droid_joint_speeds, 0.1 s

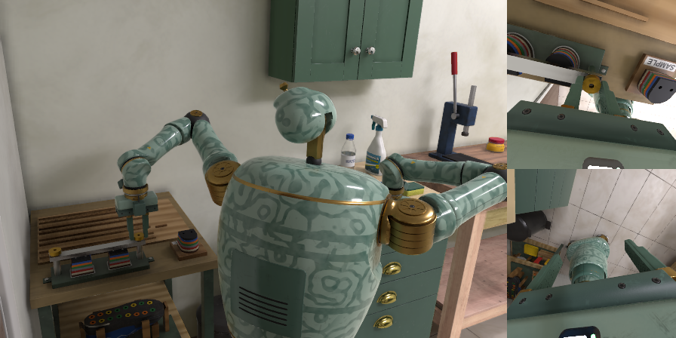R joints 115 37 -102 118 -113 98 -130, 432 -129 936, 0 0 -100, 0 -100 0, 110. L joints 126 44 72 140 -75 -90 -103, -11 480 953, -1 -1 -100, 83 -56 -1, 29. Torso joints 251. Base. Camera -859 -369 1564, 83 46 -33, 49 -87 2

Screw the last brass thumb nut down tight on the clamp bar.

[0.00, 0.00, 0.00, 0.00, 0.00, 0.00, 0.00, 0.00, -0.18, 0.01, 0.07, 0.02, 0.12, -0.16, -2.01, 0.79, 0.000, 0.000, 0.000, 0.00]
